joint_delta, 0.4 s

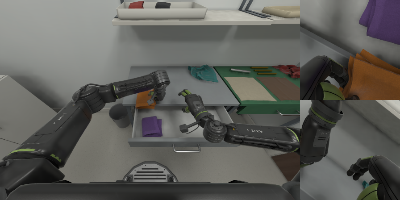R joints 61 67 -97 140 -25 -65 98, 446 -181 850, 64 12 -76, 75 13 65, 71, tips 15 3 124, 24 90 125, 7 90 125, -10 40 66, -22 39 60. L joints 74 5 -81 82 49 -90 -42, 532 -8 809, 56 56 -61, 7 70 71, 8, tips 15 -35 124, 24 -58 126, 6 -58 125, -10 -40 64, -21 -39 58. Torso joints 315. Base. Head 0 50. Camera 99 -2 1280, 64 0 -77, 0 -100 0

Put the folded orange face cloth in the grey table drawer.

R500500500500500500500501t500499500i500500500m500500500r500500500l500500500 L504494502499502494502514t500506500i500493500m500493500r500500502l500500501 B500500500
